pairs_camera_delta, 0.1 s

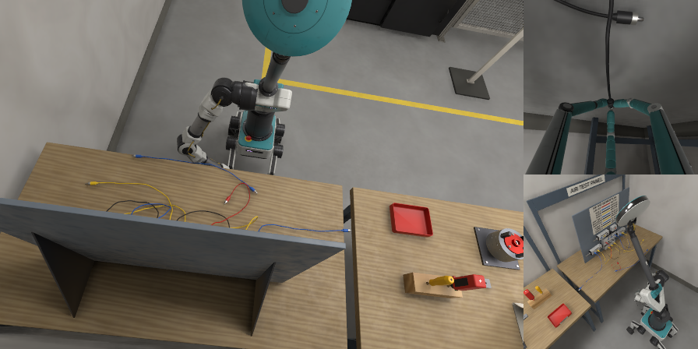R -439 181 1947, -76 49 43, 6 70 -71, 14, tips 0 -12 201, 9 7 198, -14 8 200. Base. Camera 1964, 13 -44 -89

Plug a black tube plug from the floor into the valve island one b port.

position x=+6 y=-20 z=-53 rotation rx=+0.4 ry=-4.4 rz=-9.6 grip=-14 thumb thumb_x=+0 thumb_y=+7 thumb_z=-2 index index_x=-6 index_y=-9 index_z=-3 middle middle_x=+0 middle_y=-1 middle_z=+0 | base forward=+0 left=+0 turn_left=+0.0
